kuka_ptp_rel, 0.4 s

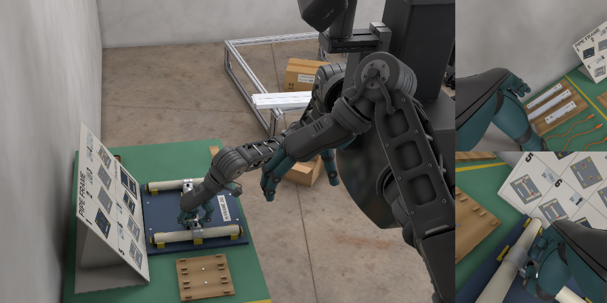R joints -7 34 -21 127 10 -74 31, 424 -203 799, -1 -2 -100, 100 9 -1, 4, tips 17 33 106, 19 61 108, 6 43 73, -10 40 65. L joints 120 72 -56 135 108 -110 66, 293 246 1296, 0 0 -100, -100 0 0, 96, tips 15 12 123, 21 -106 124, 4 -106 125, -13 -107 122. Torso joints 338. Base. Camera 544 908 1848, -15 -80 -58, -99 17 2

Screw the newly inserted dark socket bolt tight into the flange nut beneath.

R: PTP_REL {A1 11.90, A2 14.47, A3 -6.42, A4 -9.48, A5 44.05, A6 11.94, A7 -49.05}
R: GRIP(4.8)
L: PTP_REL {A1 0.01, A2 0.08, A3 0.03, A4 0.04, A5 0.07, A6 -0.02, A7 -0.03}
